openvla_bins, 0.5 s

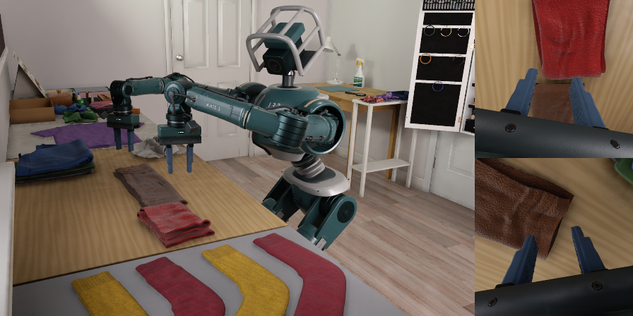R -408 -40 1566, -1 96 28, -91 -12 39, 43. L -158 28 1186, -2 96 28, -96 6 -28, 41. Base. Camera 1337, 1 -95 -30

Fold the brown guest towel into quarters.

136 134 135 126 187 140 107 157 128 114 129 142 128 102 128 128 128
